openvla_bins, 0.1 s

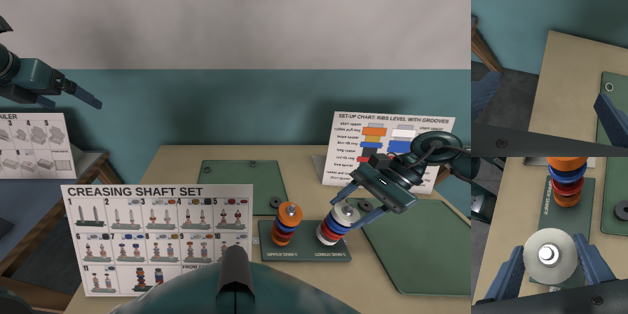R 274 138 396, -55 74 39, -33 -63 70, 56. L -409 -134 399, 0 19 98, 100 0 0, 110. Base. Head 0 41. Camera 1361, 0 -75 -66

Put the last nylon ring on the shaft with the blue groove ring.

128 128 128 128 128 128 158 128 128 128 128 128 128 255 128 128 128 128 128
